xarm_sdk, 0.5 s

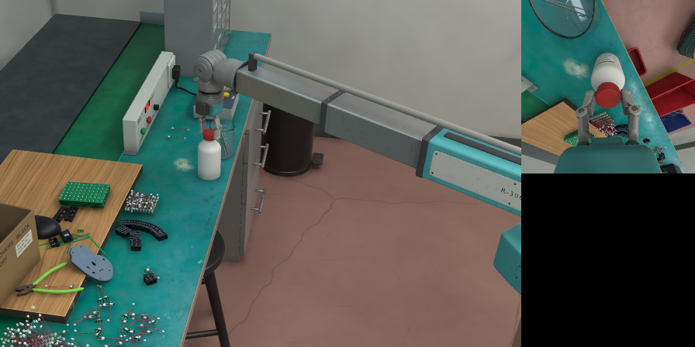R 301 -908 134, 1 0 -100, -27 96 0, 35. Camera 1305 529 1156, -53 -65 -55, -79 61 5
arm.set_servo_cartesian([300.8, -908.1, 133.6, 179.9, 0.4, -164.6])
arm.set_gripper_position(421)

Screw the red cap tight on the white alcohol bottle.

arm.set_servo_cartesian([300.4, -907.3, 131.5, 180.0, 0.3, -172.1])
arm.set_gripper_position(12)
